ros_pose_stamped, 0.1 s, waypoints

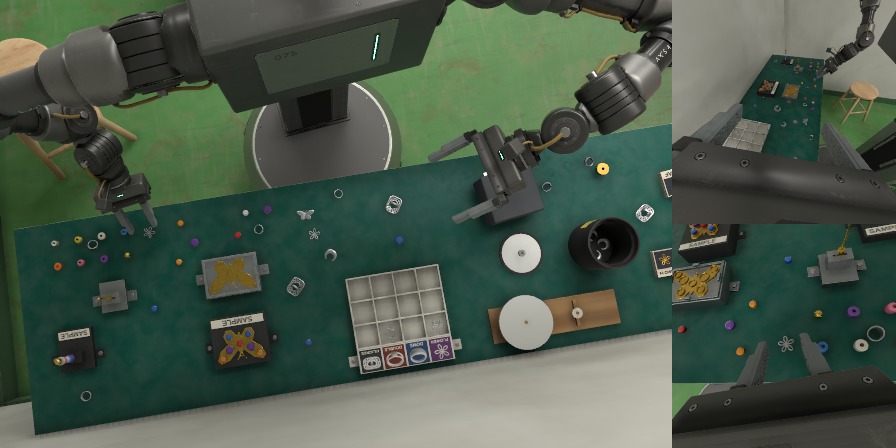R 226 -477 43, 68 3 -73, 5 -100 1, 44. L 362 154 365, 14 -89 -44, -97 -4 -22, 110. Base. Camera 476 -79 1354, -10 3 -99, 26 97 0
right_pose: {position: {x: 0.2259, y: -0.4768, z: 0.0429}, orientation: {x: -0.930, y: -0.022, z: -0.368, w: 0.006}}
right_gripper: {position: 0.0444}
left_pose: {position: {x: 0.3622, y: 0.1543, z: 0.3653}, orientation: {x: 0.570, y: -0.627, z: 0.443, w: 0.291}}
left_gripper: {position: 0.1100}
base: {forward: 0.0000, left: 0.0000, turn_left: 0.000}

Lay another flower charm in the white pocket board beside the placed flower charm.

right_pose: {position: {x: 0.2437, y: -0.4765, z: 0.0248}, orientation: {x: -0.929, y: -0.022, z: -0.369, w: 0.011}}
left_pose: {position: {x: 0.3624, y: 0.1550, z: 0.3653}, orientation: {x: 0.570, y: -0.627, z: 0.443, w: 0.291}}
base: {forward: -0.0003, left: 0.0000, turn_left: 0.001}
